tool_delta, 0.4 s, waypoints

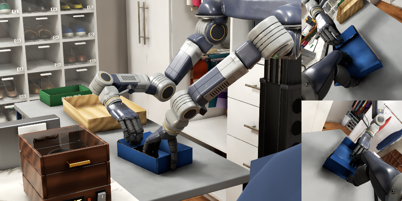R -71 559 1611, 15 97 -18, 61 -23 -76, 34, tips 15 24 124, 21 72 125, 4 74 125, -13 73 122, -27 76 109. L 30 589 1480, 2 100 -2, 66 -3 -75, 62, tips 15 -9 124, 20 -89 125, 4 -82 125, -13 -81 122, -27 -83 109. Base. Camera 1466, -1 25 97, 100 2 0

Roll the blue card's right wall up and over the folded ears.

R499496518526501500478t501510498i500494500m500494499r500494500l500494500 L502502512495500501496t500496500i501501501m500500500r500500500l499500500 B500500500
